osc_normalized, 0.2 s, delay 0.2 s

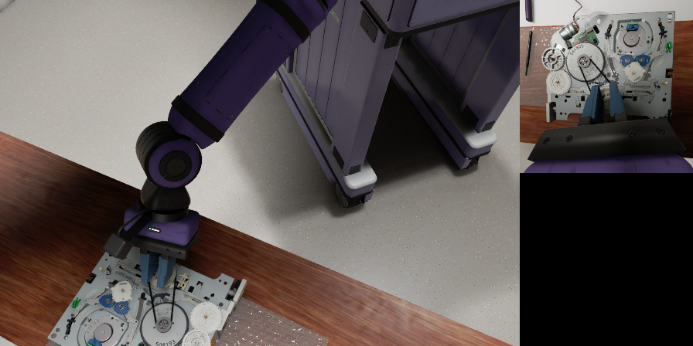R 712 -893 101, 47 -34 -81, -58 -82 1, 13. Camera 1018 -842 780, -51 19 -84, 35 94 0

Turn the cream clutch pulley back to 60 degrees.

[-0.001, -0.001, 0.000, -0.001, -0.001, 0.020, 0.78]
